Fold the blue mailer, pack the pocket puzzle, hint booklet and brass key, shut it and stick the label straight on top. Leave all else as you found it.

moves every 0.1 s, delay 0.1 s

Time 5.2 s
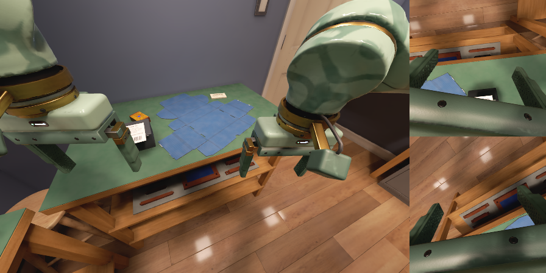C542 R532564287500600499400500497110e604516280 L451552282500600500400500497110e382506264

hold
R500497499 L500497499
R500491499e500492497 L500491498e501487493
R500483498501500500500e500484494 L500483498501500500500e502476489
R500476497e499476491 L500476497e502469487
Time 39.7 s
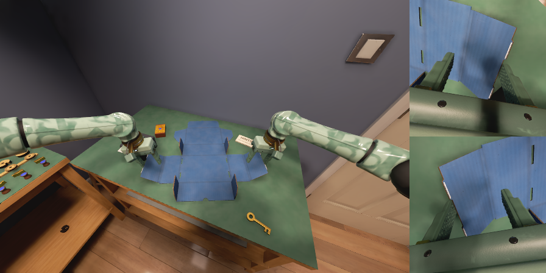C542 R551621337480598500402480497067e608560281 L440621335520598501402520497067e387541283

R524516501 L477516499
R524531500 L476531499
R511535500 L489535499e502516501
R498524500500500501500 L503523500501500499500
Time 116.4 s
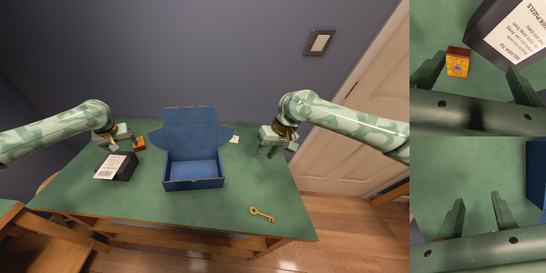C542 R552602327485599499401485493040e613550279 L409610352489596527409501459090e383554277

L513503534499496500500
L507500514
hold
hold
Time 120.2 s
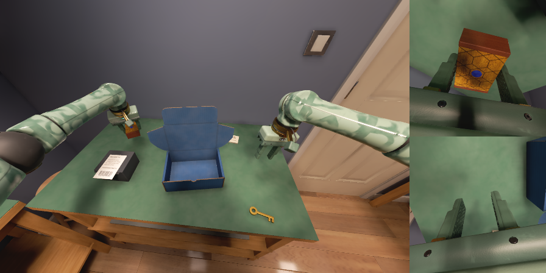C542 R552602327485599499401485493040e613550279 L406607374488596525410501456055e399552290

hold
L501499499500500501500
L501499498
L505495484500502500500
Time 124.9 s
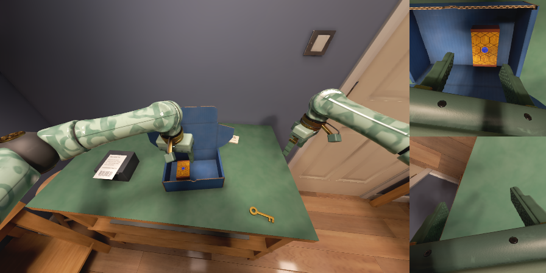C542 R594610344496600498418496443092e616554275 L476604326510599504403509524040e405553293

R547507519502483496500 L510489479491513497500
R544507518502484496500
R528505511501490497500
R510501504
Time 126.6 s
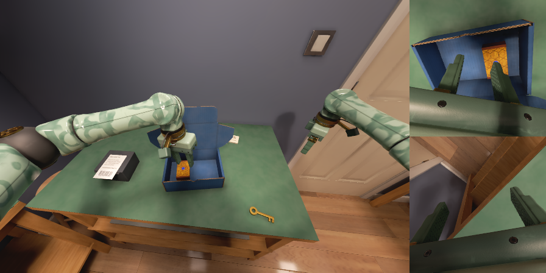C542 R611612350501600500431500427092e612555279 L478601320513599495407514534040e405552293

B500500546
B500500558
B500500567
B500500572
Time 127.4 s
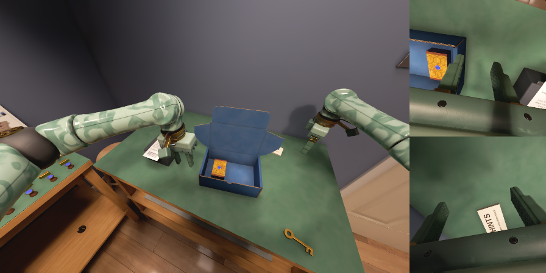C542 R611612350501600500431500427092e611555280 L478601320513599495407514534040e405552291

B500500533
B500500517
hold
hold
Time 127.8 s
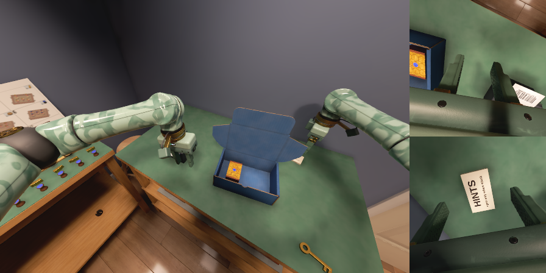C542 R611612350501600499431500427092e613555278 L478601320513599495407514534040e407552293

hold
hold
L495500520
L491500540
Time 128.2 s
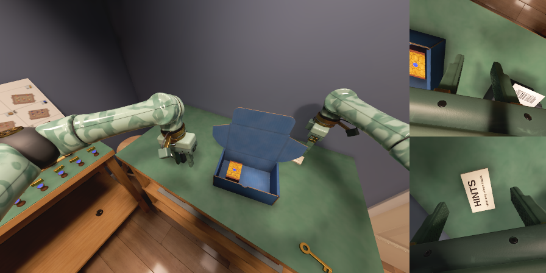C542 R611612350501600500431500427092e613555278 L478601321513599495407514534040e407552294

L489500550500501500500
L490500547
L493499530
hold
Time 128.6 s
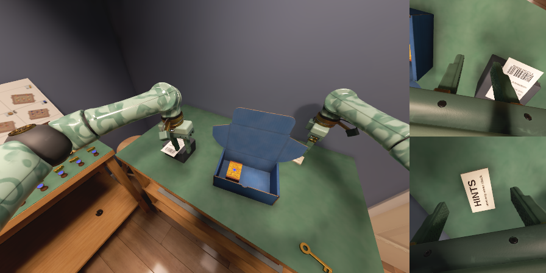C542 R611612350501600500431500427092e613555278 L474602340513599494407514534040e414552296

hold
hold
R494518506 L500500500
R489538512
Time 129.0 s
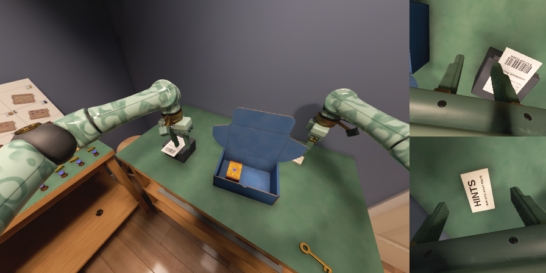C542 R611613351501600500431500427092e611556279 L473601341513599495407514535040e414552296

R490549511500499500500
R495547506501499500486
R498536501501499500500
R500523500
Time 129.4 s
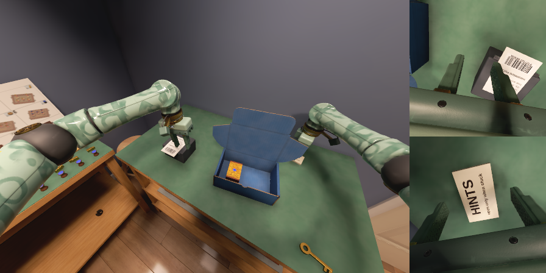C542 R608632354500600499432500427078e603564283 L473602341513599495407514535040e414552296

R500510500
R500503500
hold
hold
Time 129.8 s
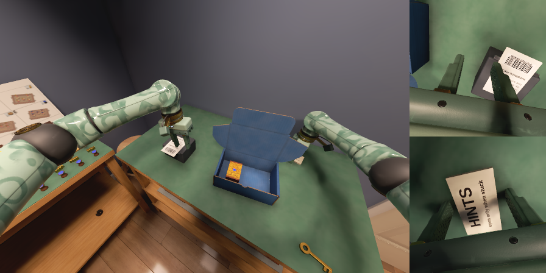C542 R608636354500600500432500426078e602565284 L473602341513599495407514535040e414552296

R500500499500500500475
hold
R500500500
hold
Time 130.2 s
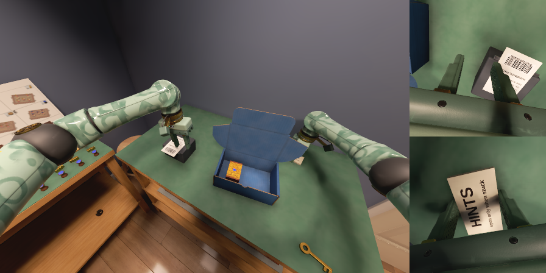C542 R608636354500600500432500426058e602565284 L473602341513599495407514534040e414552296

R500498500
R500488500
R500475500
R500460499
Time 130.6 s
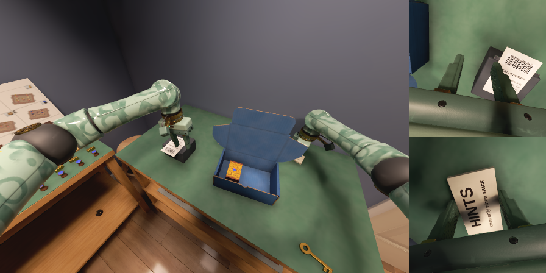C542 R608631354500600500432500426058e604564283 L473602341513599495407514535040e414552296

R500450498
R500446499
R500449499
R500467499
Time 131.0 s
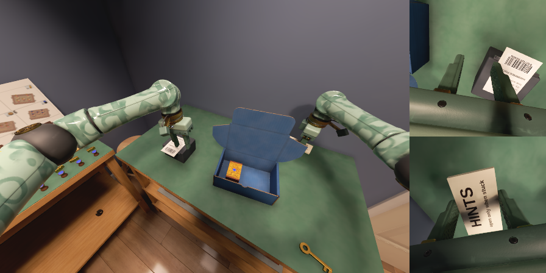C542 R608611354500600500432500426058e609555282 L473602341513599495407514534040e414552296

hold
hold
hold
R508497478500507500500e522496478
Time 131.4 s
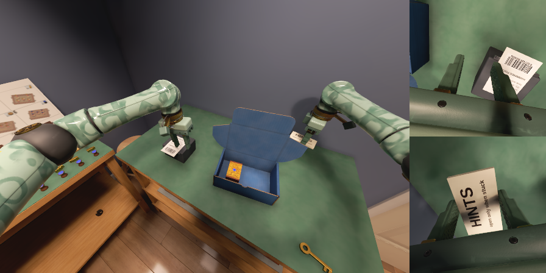C542 R608608354500600500432500426058e609554282 L473602341513599495407514535040e414552296

R514495455500515500500e541493457
R512495441500518501500
R502497440499518501500
R490498442499518501500
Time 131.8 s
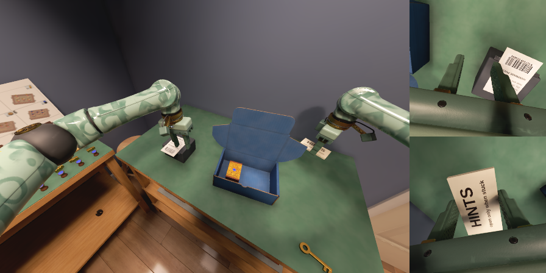C542 R612606334501600501417501444058e625551263 L473601341513599495407514535040e413552296

R482499443499518501500
R475500445499518501500
R469500449499519501500
R460500459499519501500
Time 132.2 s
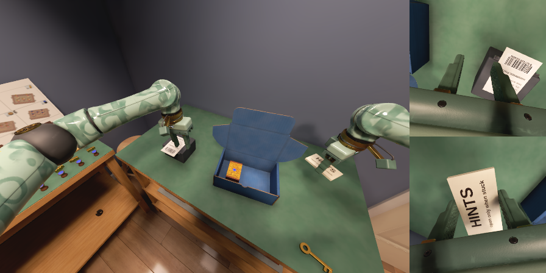C542 R602605312501600501406501467058e633546246 L473601341513599495407514535040e414552296

R452500471499518501500
R446500488499518501500
R443500503499518501500
R443500515499518501500
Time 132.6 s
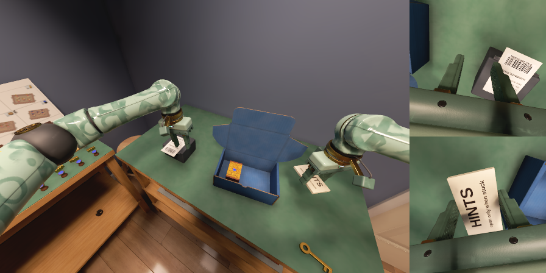C542 R581605306501600500400501493058e630549253 L473601341513599495407514535040e414552296

R445500521500518501500
R447501524501518501500
R449505524501518500500
R457517521500518500500
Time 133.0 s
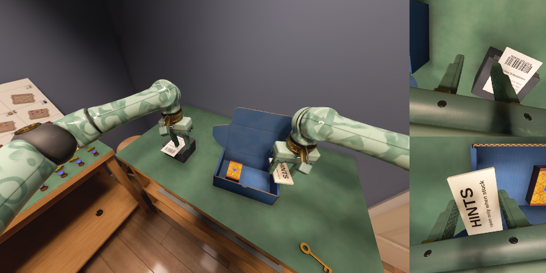C542 R559607315501600500402501519058e617553274 L473601341513599495407514535040e414552296

R468530516501517501500
R483538509501511501500
R495541503
R500542500
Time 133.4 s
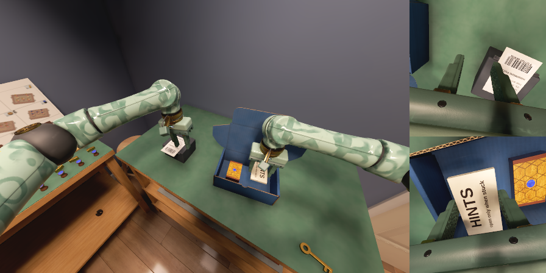C542 R550621320500600499406500535058e609561280 L473601341513599495407514535040e414552296

R501540499
R501530499
R501518499
R501507500
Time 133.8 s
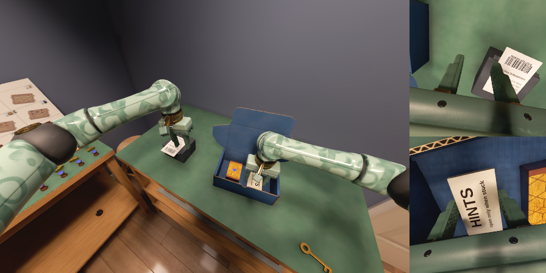C542 R550634320500600500406500534058e608568278 L473601341513599495407514535040e414552296

hold
hold
hold
R500500499500500500517 L478500499500495499500
R500496499 L456500499501490499500
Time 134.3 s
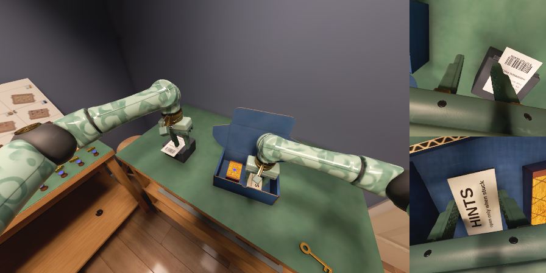C542 R550635320500600500406500535058e608568278 L473601341513599495407514534040e411552295

R499477499 L443500499501488500500
R500457499500498500500 L444499498500488500500
R502450498500488500500 L446499498500488500500
R504453496500478500500 L446500498500488500500
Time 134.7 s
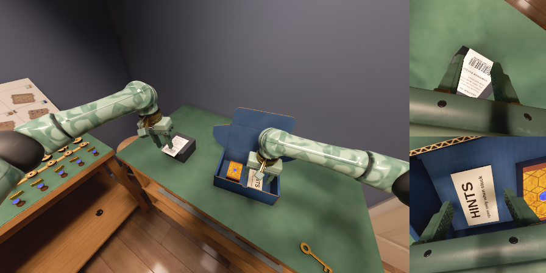C542 R550623320500600500405500532075e610561279 L450601341514599498403514518040e394552286

R512460488500472499500 L445500499500488500500
R522468480499471499469 L449500499500489500500
R529477473499471500500 L468499499500492500500
R533485469499471500500 L489499499
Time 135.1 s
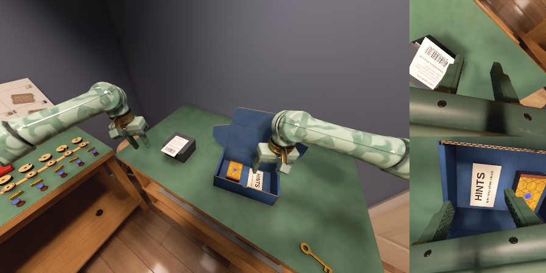C542 R556608314500600500400500493049e619553272 L429602340515599501401515501040e383551278

R535491467499471500500
R532493467500471500500
R518492469500471499500
R502492474499471499500
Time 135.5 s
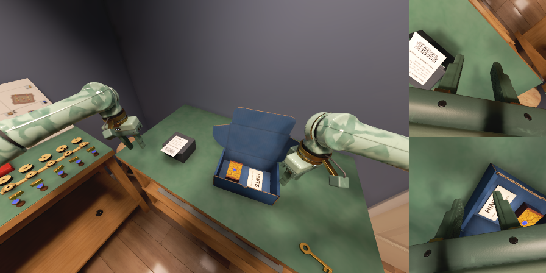C542 R569603301500600501412500453044e628550257 L428601340514599501401514500040e383551278

R480495488499471499500 L499500500
R463498503499471500500
R455500511499471500500
R457500512500473500500
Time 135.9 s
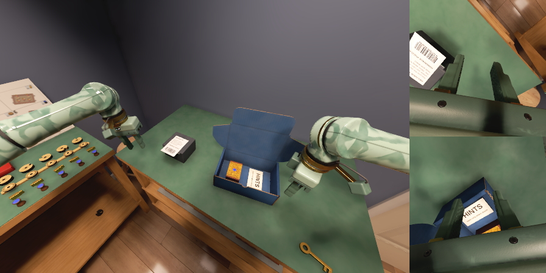C542 R560602298500600500439500421044e622553267 L427602340514599501401514500040e383551278

R473500507500483500500
R490499502
hold
hold
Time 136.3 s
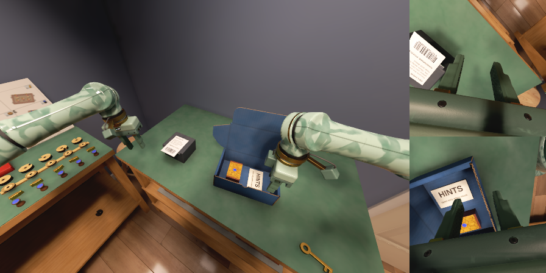C542 R550602301500600499456500410044e617554274 L428602340514599501401514500040e383551278

B500500499
B497500491
B492501475
B486503458
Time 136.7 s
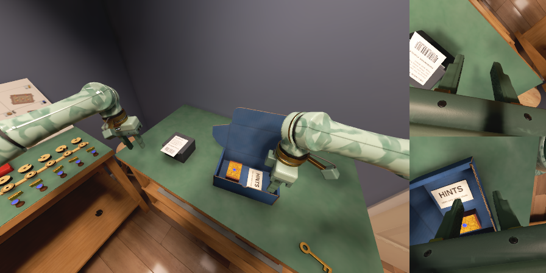C542 R550602301500600499456499410044e618554271 L428602340515599501401515500040e384551278

R501499498501500500500 B482504444
B479504435
B479505432
B479505435
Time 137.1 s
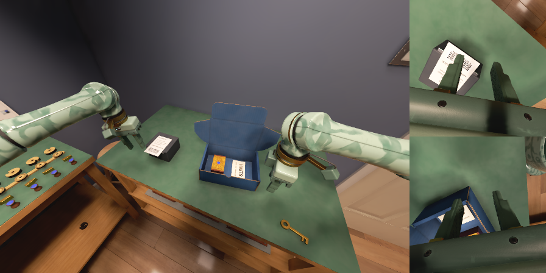C542 R550602301500600500456500410044e618554270 L428602340514599501401514500040e385551280

B482504444
B486502457
B492501474
hold
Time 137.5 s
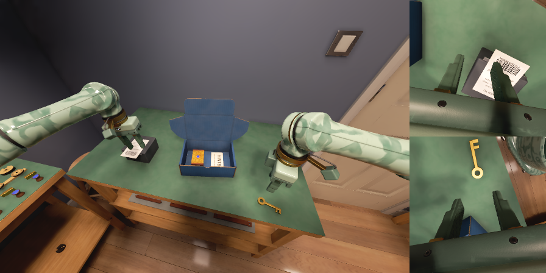C542 R550602301500600500456500410044e617554273 L427601340514599501401514500040e383551279

hold
hold
hold
hold
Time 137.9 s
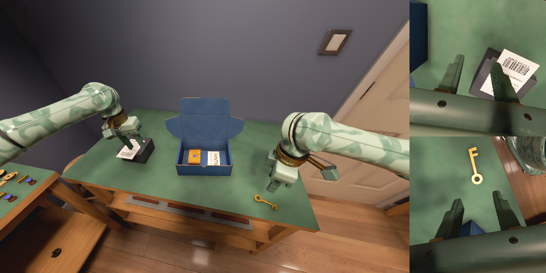C542 R550602301500600500456500410044e617554274 L428602340514599501401514500040e383551278

R510512496
R520525492
R526532489
R525529490
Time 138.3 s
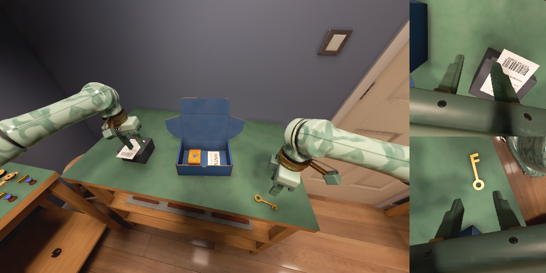C542 R556608299500600500456500410044e622558266 L428602340514599501401514500040e383551278

R515518493
R505506497
hold
R500500500
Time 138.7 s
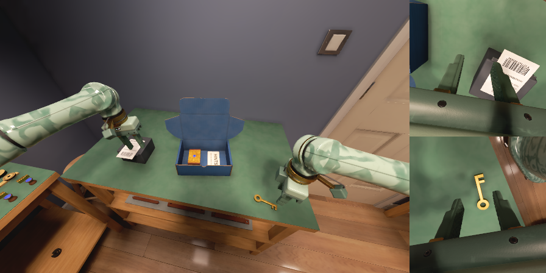C542 R561615297500600500456500410044e624559261 L428602340514599501401514500040e383551278

R498502501
R490515505
R482530508
R484540507
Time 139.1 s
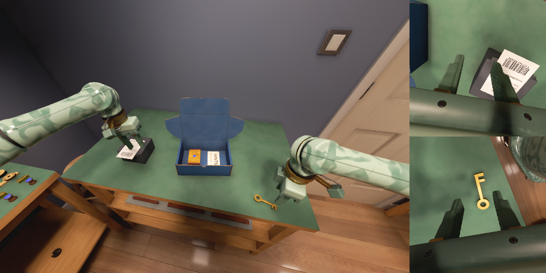C542 R558619298500600500456500410044e621564265 L428601340514599501401514500040e383551278

R491542503500500500483
R497534500
R500522500
R500510500
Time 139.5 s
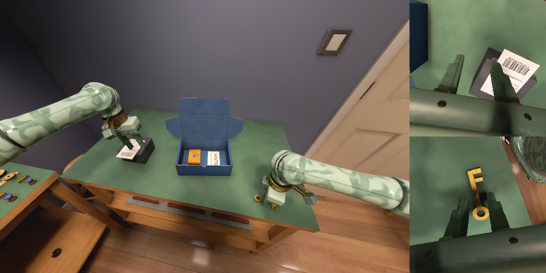C542 R555635299500600499456500410027e617571265 L428601340514599501401514500040e383551278

hold
R500503499500500500473
hold
hold
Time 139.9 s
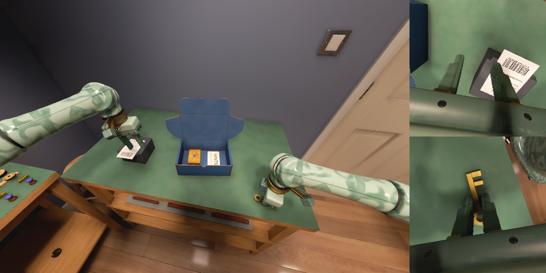C542 R555635299500600500456500410007e617571265 L428602340514599501401514500040e383551278

hold
R500496500
R500485500
R500468500
R500454499
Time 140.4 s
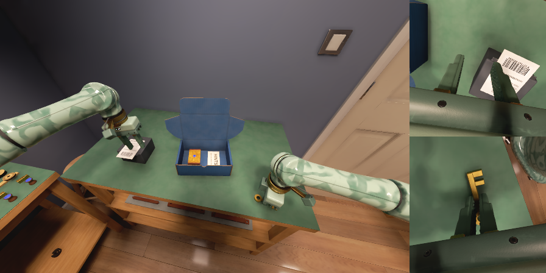C542 R555631299500600500456500410007e618568265 L428602340514599501401514500040e383551278

R500447499
R500446500
R501457500
R500478499
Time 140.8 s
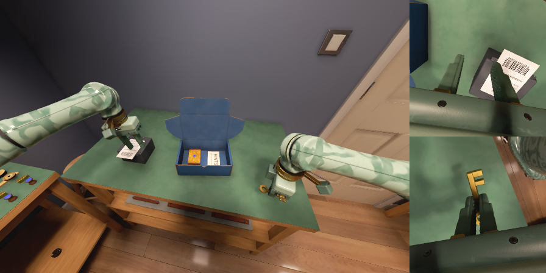C542 R555610299500600500456500410007e620558268 L428602340514599501401514500040e383551278

R500494499
hold
hold
R484498516500510500500
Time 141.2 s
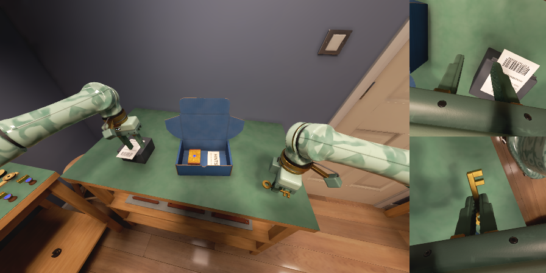C542 R555608299500600500456500410007e620557269 L428602340514599501401514500040e383551278

R467497533500521500500
R458497542500525500500
R459498542501526501500
R460497541501526501500e458500533
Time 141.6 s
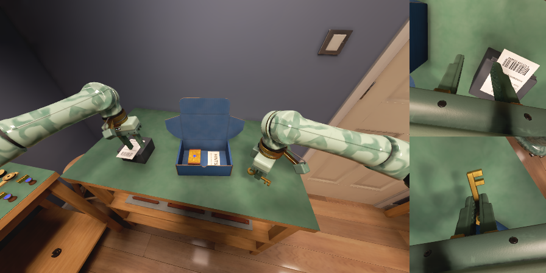C542 R540607315500600499429499429007e605556284 L428602340514599501401514500040e383551278

R460497540501526500500e455499530
R459498541501526500500
R458498541501526500500
R459500541501526501500
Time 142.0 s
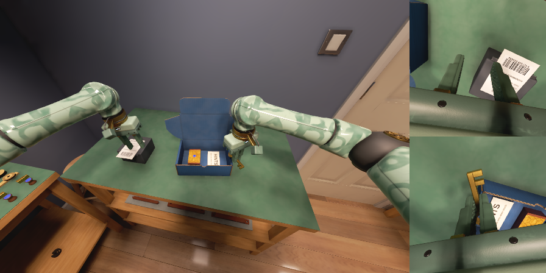C542 R523607332500600498408500460007e585555296 L428602340514599501401514500040e383551278

R460503540502526501500
R467515534502526500500
R474527526502524500500
R486535515501515501500
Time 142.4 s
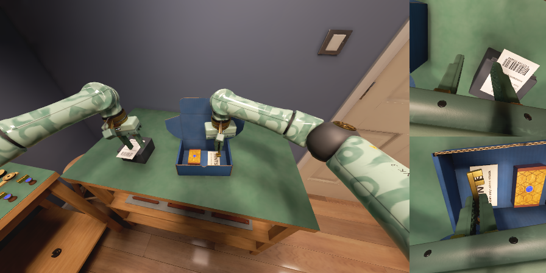C542 R509613346501600499400501496007e565556301 L428602340514599501401514500040e383551278

R495537505501506501500
R500537501
R501536500
R500527499
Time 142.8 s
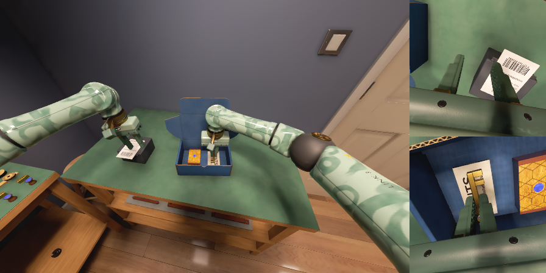C542 R508628347500600500400500501007e561564299 L428601340514599501401514500040e383551278

R500516499
R500506499
hold
hold
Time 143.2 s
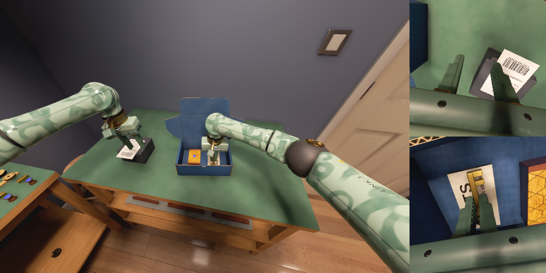C542 R507633347500600500400500501007e560566298 L428601340514599501401514500040e383551278

hold
R501500500500500500517 L519503496505500502495
R501496500 L538507494509499504500
R501478499 L548509492512499505500
R501457499500499500500 L548509492512500505500
